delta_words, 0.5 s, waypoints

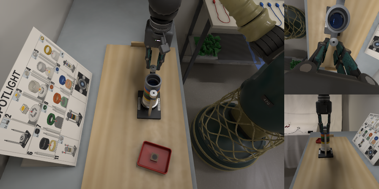R 65 444 411, -1 100 0, -99 -1 14, 24. Camera 655, 4 85 52, 100 -5 0

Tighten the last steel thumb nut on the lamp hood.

R right 15 up 1 near 10 cw 51 close 3
